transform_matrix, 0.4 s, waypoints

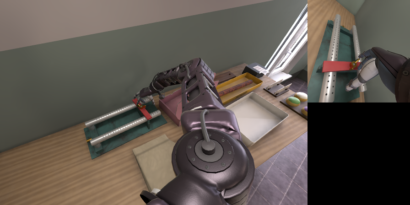R 462 -487 163, 4 -2 -100, 85 53 2, 64, tips 13 -10 103, 17 85 105, 3 46 105, -12 107 94, -28 97 79. Base. Head -54 48. Camera 98 -69 773, 40 -54 -74, -81 -59 0
matrix: -0.529 0.847 0.039 0.462 0.848 0.530 -0.017 -0.487 -0.035 0.025 -0.999 0.163; gripper: 0.064; thumb: 0.013 -0.010 0.103; index: 0.017 0.085 0.105; middle: 0.003 0.046 0.105; ring: -0.012 0.107 0.094; little: -0.028 0.097 0.079
base: 0.000 0.000 0.000
head: -0.944 0.830

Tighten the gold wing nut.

matrix: -0.573 0.819 0.033 0.461 0.819 0.574 -0.019 -0.488 -0.034 0.016 -0.999 0.161; index: 0.017 0.085 0.106
head: -0.936 0.830
